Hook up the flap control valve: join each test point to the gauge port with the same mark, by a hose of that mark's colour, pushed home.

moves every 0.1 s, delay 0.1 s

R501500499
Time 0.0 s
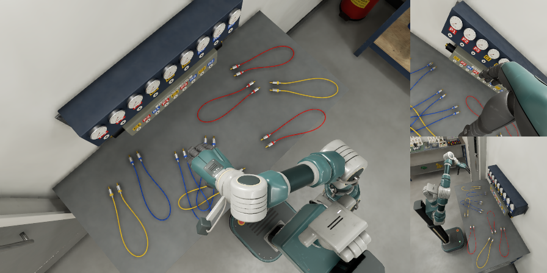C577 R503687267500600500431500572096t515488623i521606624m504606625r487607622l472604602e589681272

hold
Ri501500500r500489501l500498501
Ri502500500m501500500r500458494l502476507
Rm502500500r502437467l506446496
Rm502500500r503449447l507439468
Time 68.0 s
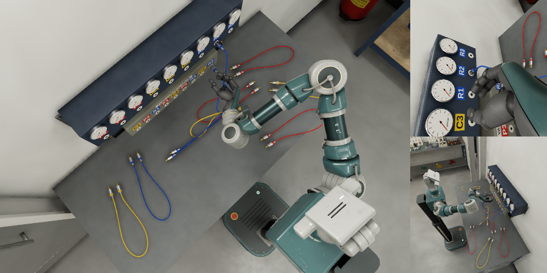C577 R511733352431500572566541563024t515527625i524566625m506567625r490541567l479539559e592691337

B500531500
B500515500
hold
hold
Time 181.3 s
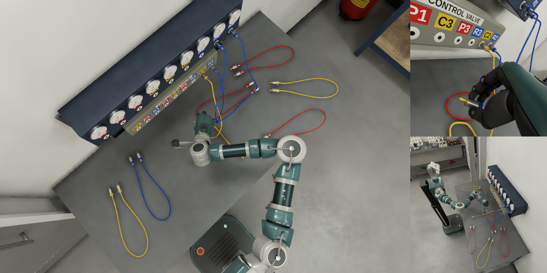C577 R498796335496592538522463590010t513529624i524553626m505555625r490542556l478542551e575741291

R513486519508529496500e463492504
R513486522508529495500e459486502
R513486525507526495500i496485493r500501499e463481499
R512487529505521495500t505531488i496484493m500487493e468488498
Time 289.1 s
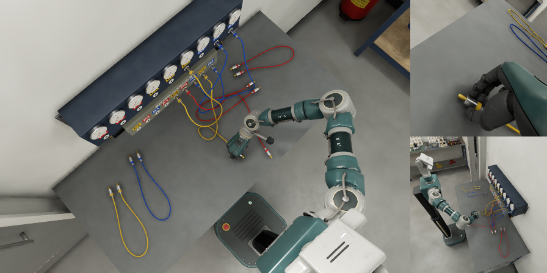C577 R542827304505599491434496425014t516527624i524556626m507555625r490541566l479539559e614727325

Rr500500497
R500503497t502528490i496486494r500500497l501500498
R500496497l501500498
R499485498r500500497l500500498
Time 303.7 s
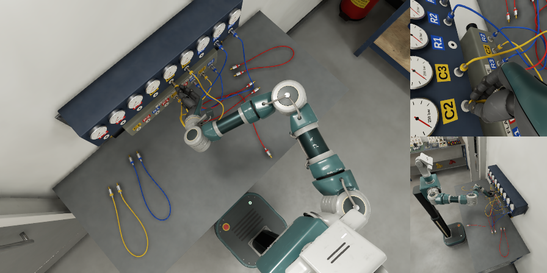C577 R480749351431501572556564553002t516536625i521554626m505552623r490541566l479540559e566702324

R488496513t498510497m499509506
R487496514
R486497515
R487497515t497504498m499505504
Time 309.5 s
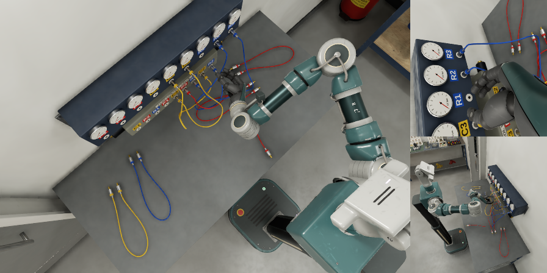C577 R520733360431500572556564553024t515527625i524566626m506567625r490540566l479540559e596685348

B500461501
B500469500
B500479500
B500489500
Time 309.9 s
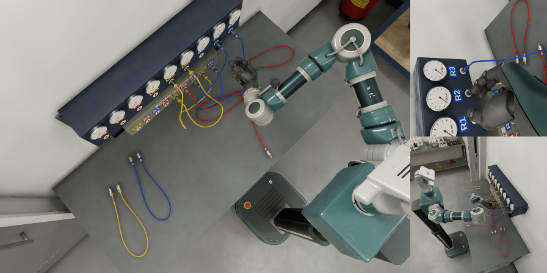C577 R530733370431500572556564553024t515527625i524566626m506567625r490540566l479540559e607685359

hold
hold
hold
hold
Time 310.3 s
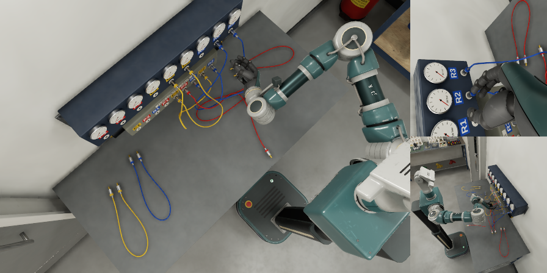C577 R530733370430500572556564553024t515527625i524566626m506567625r490540566l479540559e609685361

hold
hold
hold
hold
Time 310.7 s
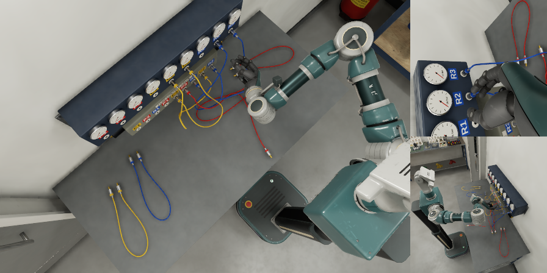C577 R531733371431500572556564553024t515527625i524566626m506567625r490540566l479540559e609685361

hold
R500502498
R501508499e501509500
R500516499e501517500
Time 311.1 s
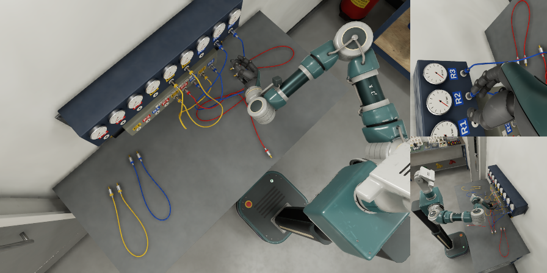C577 R531733371431500572556564553024t515527625i524566626m506567625r490540566l479540559e609685361

R500524498e501525500
R500528498e500528501
R500528498e500527501
R500524498e500525500
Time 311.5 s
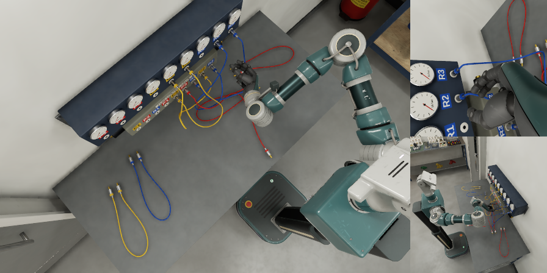C577 R531743371431500572556564553024t515527625i524566626m506567625r490540566l479540559e609694361

R500523498e500524500
R500522498e501523500
R500522498e501523500
R500519498e502522500
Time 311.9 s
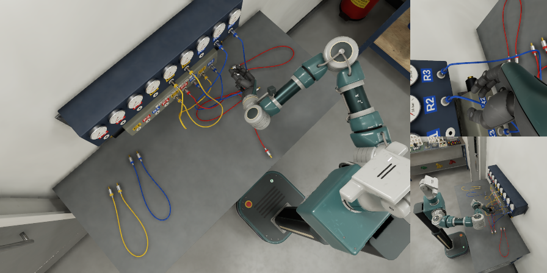C577 R531753371431500572556564553024t515527625i524566626m506567625r490540566l479540559e609704361

R500512498e502517500
R500504499
hold
hold
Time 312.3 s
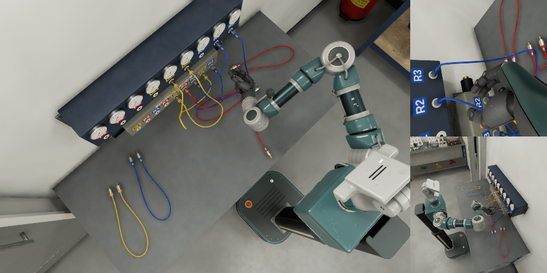C577 R531757371431500572556564553024t515527625i524566626m506567625r490540566l479540559e610710361

hold
hold
R511503493
R523506487e507495501
R538513483e511493502
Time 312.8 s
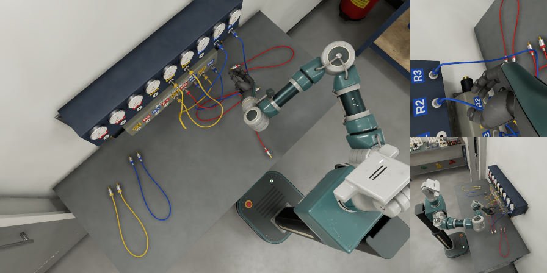C577 R532758370430500572556564553024t515527625i524566626m506567625r490540566l479540559e610710361

R545517483499502498500e514498504
R544520485495508491500e508504503
R537519489491515484500e494497497
R528517491487519480500e486487493
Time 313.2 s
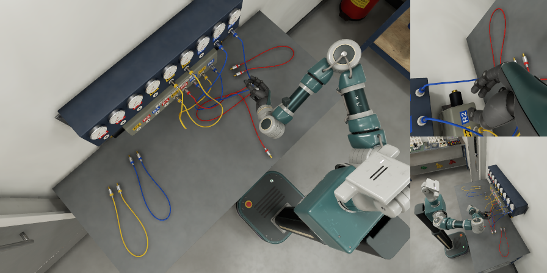C577 R549764365433505574560563549024t515527625i524566626m506567625r490540566l479540559e615709362

R522516493485520480500e486483492
R519516496483521482500e488485492
R517516498481521484500e494492496
R515516500480520486500
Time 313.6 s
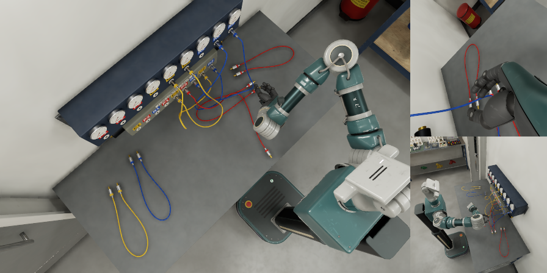C577 R560772363460535584584550520024t515527625i524566626m506567625r490540566l479540559e609704359

R512516501478520488500
R511517503477520490500
R509518504477520492500e505510504
R508520506476519494500e504507503
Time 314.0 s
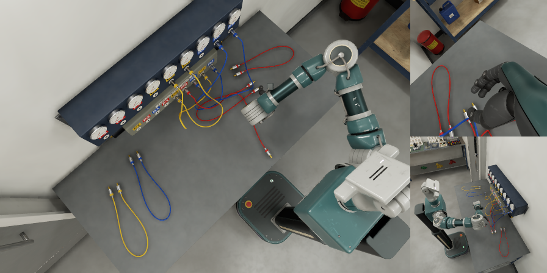C577 R567780364491564577592534482024t515527625i524566626m506567625r490540566l479540559e610706360

R506520507476519496500
R505522509476519499500
R504524511476519501500
R502525514476519504500
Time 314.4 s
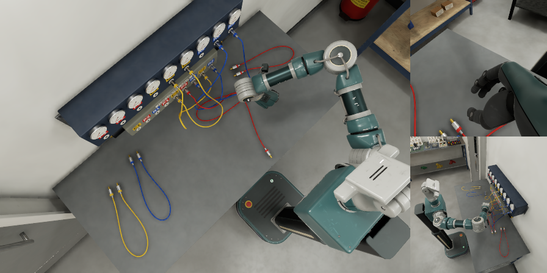C577 R570789366513585551584517449024t515527625i524566626m506567625r490540566l479540559e612711362

R499526515476520506500
R496530518477520508500
R493535520480518510500
R489536521487512507500
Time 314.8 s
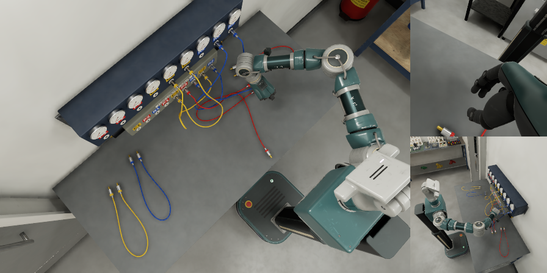C577 R570800371516597515566501425024t515527625i524566626m506567625r490540566l479540559e615723364

R486534519
R485527515
R488520511
R494510506
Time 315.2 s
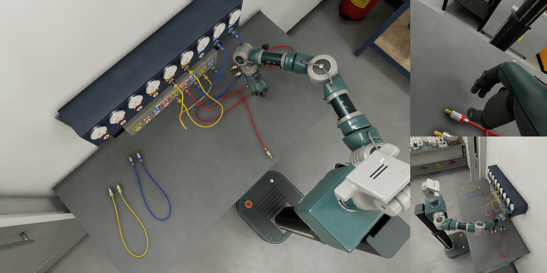C577 R565814379511599502558495418024t515527625i524566626m506567625r490540566l479540559e607736361

hold
R501499499501500501500
hold
hold
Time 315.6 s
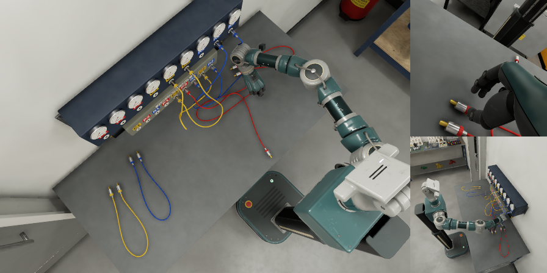C577 R564817381511599502558496419024t515527625i524566626m506567625r490540566l479540559e603738359

hold
hold
hold
R500499500
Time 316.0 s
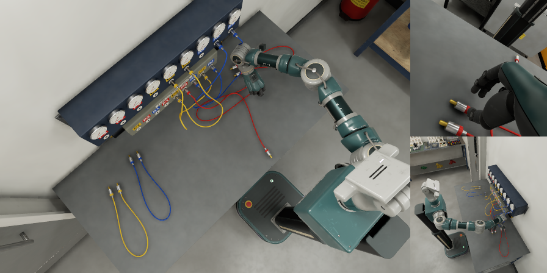C577 R563817381510599503558496419024t515527625i524566626m506567625r490540566l479540559e604738359

hold
hold
hold
R503507498t500498500i500502500m500502500
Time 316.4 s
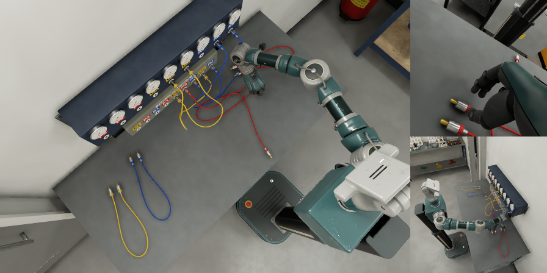C577 R563817381511599503558496419024t515527625i524566626m506567625r490540566l479540559e603738359

R505515498t500497500i500503500m500503500
R505519498500500499500
R502518498m500501500
R501516497
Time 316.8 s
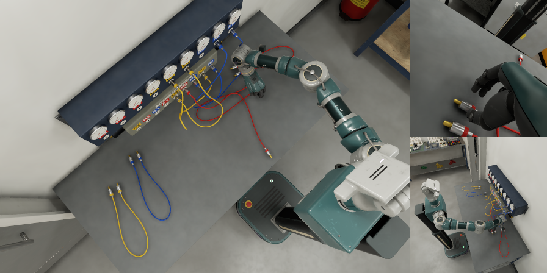C577 R565822381511599503558496419029t515525625i524569626m506569625r490540566l479540559e603741358

R501515497
R501512498
R500509499
hold
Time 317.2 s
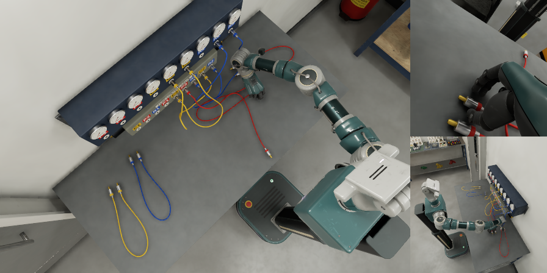C577 R565827381511599503558496419029t515525624i524569626m506569625r490540566l479540559e601745357

hold
hold
R502508497t500503500i500493499m500495500
hold
Ri500493499
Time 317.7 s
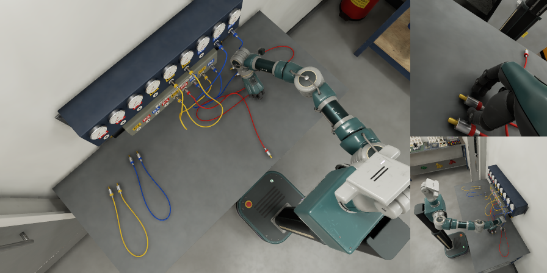C577 R564827381510599503558497419027t515527624i524568626m506569625r490540566l479540559e600745356

Ri499495500m500496500
Rm500496500
Rt500500501i500496500m500496500
Rt500498501i500495500m500496501
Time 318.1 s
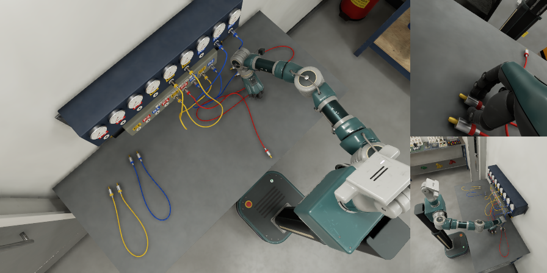C577 R564827382510599504558497419019t515528624i523560625m507564625r490540566l479540559e600745356

Rm500496501
Ri500495500m500496500
Ri500495500m500495500
Ri500500499m500495500
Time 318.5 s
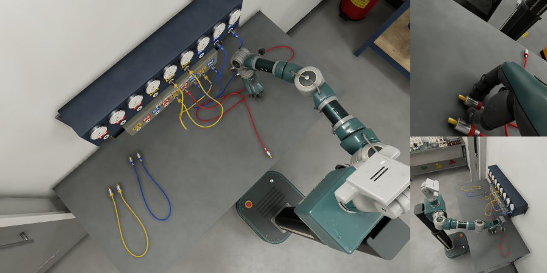C577 R564827381510599503558497419015t515527624i524556626m507559625r490540566l479540559e600745356

Ri500501499m500496500
Rt500501500i499499499m500501500
Rt500511497i498492498m499497498r500501499l500500499
Rt501521494i497487496m499492496r500500497l500500497
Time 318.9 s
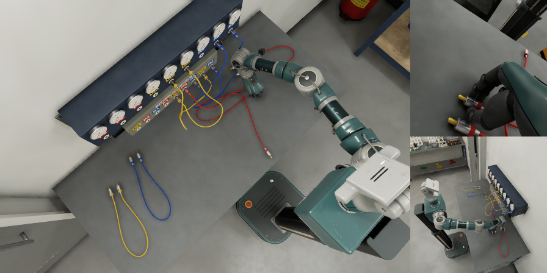C577 R564827381510599504558497419013t515527624i524555625m507556625r490540566l479540559e600745356

Rt503528490i497484494m499488494
R502504496r500500497
R503497496499500499500r500500497l501501498
R506489495t503528490l501501498
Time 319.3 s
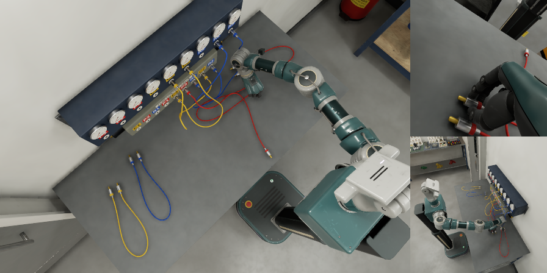C577 R564827382510599504558497418010t515528624i525553625m507555624r490540563l479540557e600745356

R511482494r500500497l501501498
R520476492500498500500m499489494r500500497l500500498
R529473489500493500500
R533472489500486500500r500501497l500500498e536469514
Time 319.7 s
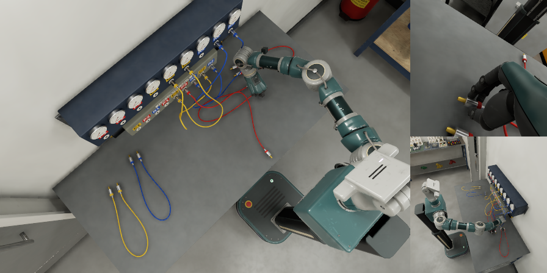C577 R568822380511599503559496419010t515528624i526552625m507555624r490540560l479541554e608740361

R530476489500478500500e530472509
R526481490500473500500
R522484490500471500500r500501499l500501499
R521485492500471500500
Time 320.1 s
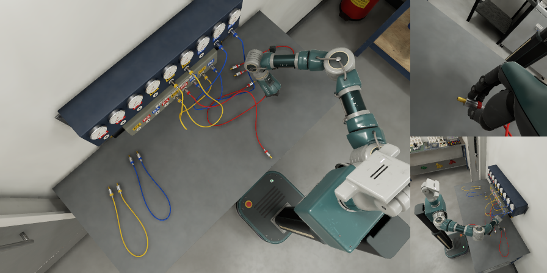C577 R580813377509599506578497438010t515528624i526552625m508555624r490541557l479541552e622728365

R520486492500471500500
R520487491500470500500t505528489m497488494r499501499
R519487491500470500500
R519487491500471500500
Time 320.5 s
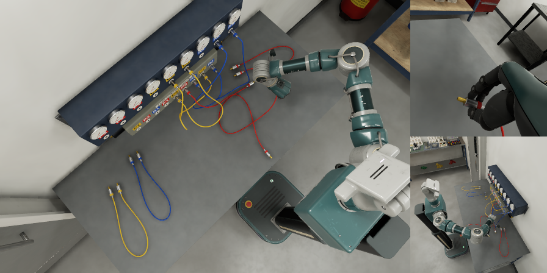C577 R588807374505599509597498474010t515528624i526552625m507555624r490542556l478542551e631722366

R518487491500471500500
R519487490500471501500e525486497
R519485489500471501500e529486496
R518483488500473500500
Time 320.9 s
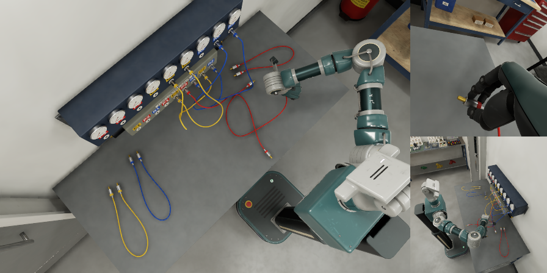C577 R596802371500599510599499515010t516529624i526552625m504554624r490542556l478542551e641717366

R517483487500476500500
R514485488500480500500
R510485488500484500500
R506488491500490500500
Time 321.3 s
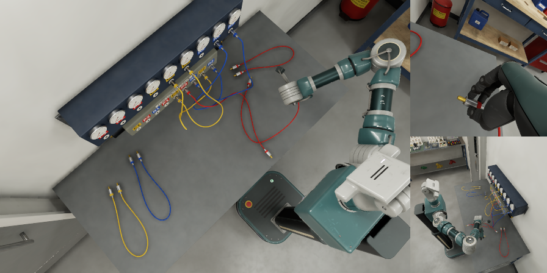C577 R602796366496599509588500547010t516529624i526552625m504554624r490542556l478542551e653713364

R502494495500495500500t502521494i495489495m501492496r500501499l500500499
Rt502520494
R500500499r500501500
hold
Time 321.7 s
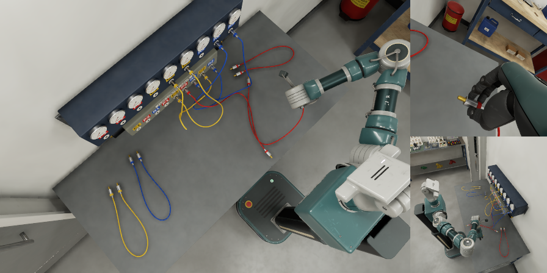C577 R604793364494599509583500556010t516528624i524553625m505554624r490543555l478542551e657712363

hold
R500499498
hold
hold
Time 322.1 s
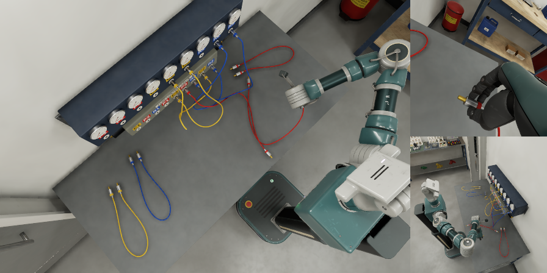C577 R604793364495599509583500556010t516528624i524553625m505554624r490543556l478542550e657712363

hold
R501499500
R506497507
R512495516
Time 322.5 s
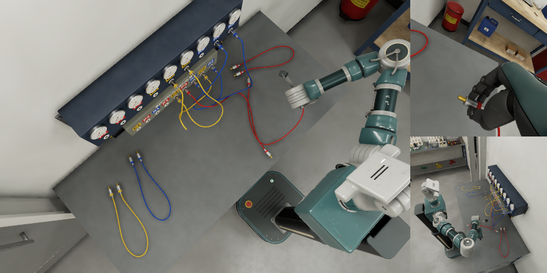C577 R604793364495599509583500556010t516528624i524553625m505554624r490543556l478542550e657712363

R519492527
R523490533t501521494i497489496m500493497
R522489534
R520490530
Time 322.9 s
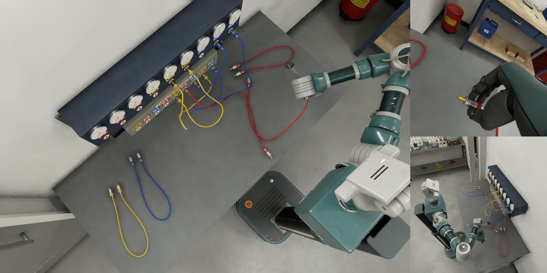C577 R611790374495599508583500555010t516528624i524553626m505554624r490543556l478542550e668714359

R515492523
R511494517
R506496508
hold
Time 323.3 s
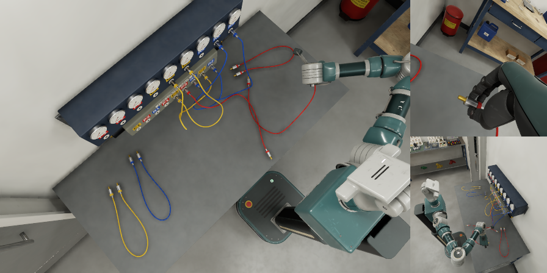C577 R617787385495599508583500556010t515529624i523554626m506555625r490543556l478542550e677716356

hold
hold
Rt500520494m500492496
R501499500
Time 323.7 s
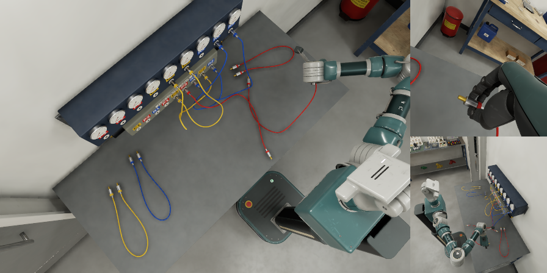C577 R618786386495599509583499556010t515529624i523554626m506555625r490543556l478542550e677717355

R506498507500502500500
R513496516500504500500
R520493527500507500500
R525491534500509500500
